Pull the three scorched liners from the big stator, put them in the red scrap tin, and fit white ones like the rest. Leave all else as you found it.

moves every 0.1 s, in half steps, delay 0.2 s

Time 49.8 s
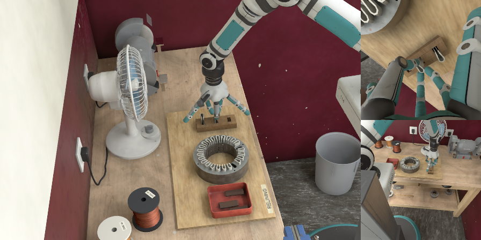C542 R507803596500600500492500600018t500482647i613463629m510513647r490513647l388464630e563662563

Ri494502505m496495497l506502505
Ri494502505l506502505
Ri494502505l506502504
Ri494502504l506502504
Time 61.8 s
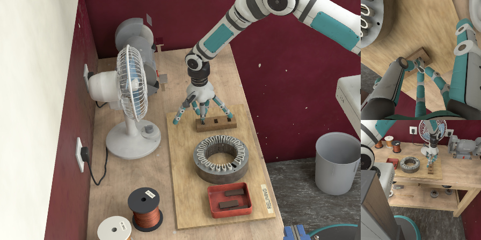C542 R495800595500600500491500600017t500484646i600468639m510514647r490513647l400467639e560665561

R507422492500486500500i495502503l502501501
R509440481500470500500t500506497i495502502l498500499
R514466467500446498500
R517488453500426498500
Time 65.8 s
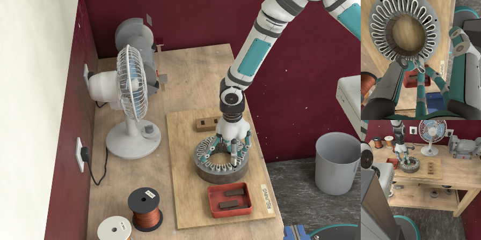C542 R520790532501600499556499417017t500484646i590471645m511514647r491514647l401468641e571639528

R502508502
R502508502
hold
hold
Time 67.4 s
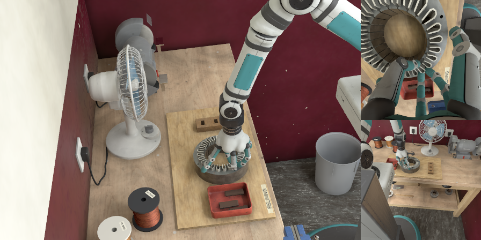C542 R519803532502600500555499416017t500484646i590471645m511515647r491514647l401468641e562648529

Rt500499500r499501500
Rm500501500r499501500
Rt500497500i502499499m501502500r497503500
R502498502t500494500i509497496m504506500r494506500l495498496
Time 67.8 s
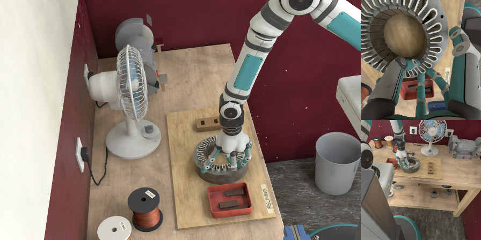C542 R519803532501600500555499416021t500482647i590471645m512516647r490515647l401468641e562648529

Rt500493500i513496493r493508500
Rt500494500i513496492m503504500r495505500l490496491
Ri512496491r498502500
R502496500i511496491r500499500l492497493
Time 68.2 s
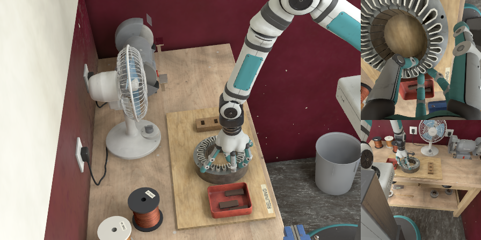C542 R519803532501600500555499416036t500475646i601467639m515521647r484522647l399467639e562648529

R502488500i508497493r501499500l495498495
R502474500i505498496
R506452500500500502500
R510434501t500498500i501500499m501501500r499501500
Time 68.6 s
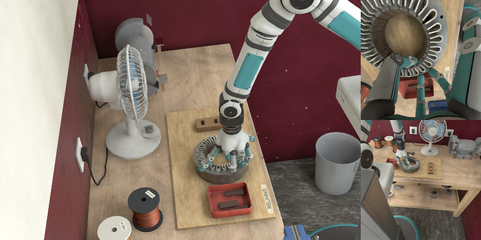C542 R519800532501600500555499416037t500474646i612464630m516521647r484521647l395466636e564646529

R524424500t500495500m503504500r497504500
R536422499t500491500m505507500r495507500
R546424497t500491500m505507500r495507500
R552426498500500500500t500494500i502499498
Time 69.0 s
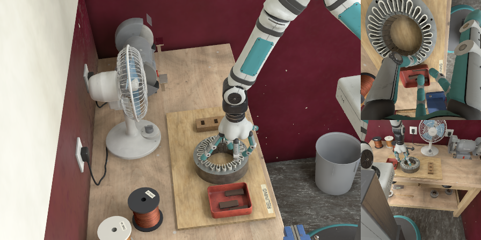C542 R524785531500600500555500416045t500469647i610465632m518524647r482524647l395466636e576635528

R550430498r498503500
R546438497
R534456499i504499496
R520472499
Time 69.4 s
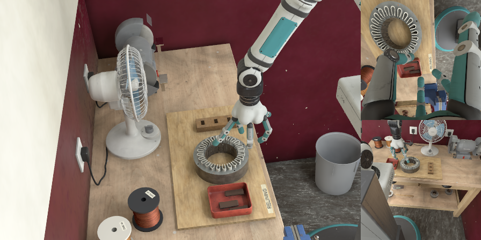C542 R534770531499600500555500416057t500463647i609464633m521529647r479529647l396466636e594624527

R510486501
hold
hold
hold
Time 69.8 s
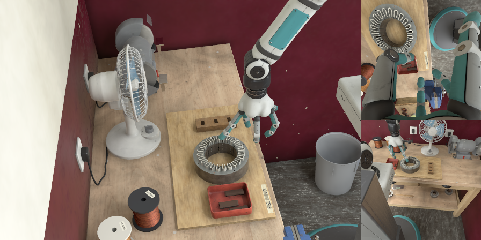C542 R537766530500600500555500416057t500463647i609465632m521529647r479529647l396466636e598623526

hold
hold
hold
hold
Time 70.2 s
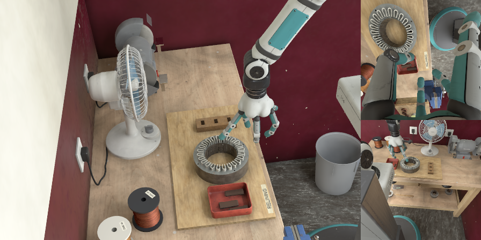C542 R537766530500600500555500416057t500463647i609465632m521529647r479529647l396466636e598623526

hold
hold
hold
hold
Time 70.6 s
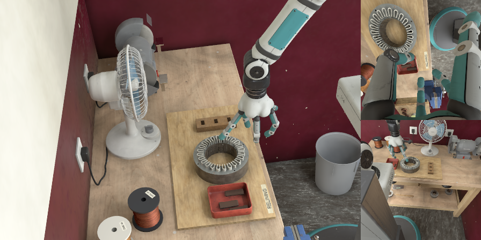C542 R537766530500600500555500416057t500463647i609465632m521529647r479529647l396466636e598623526

done
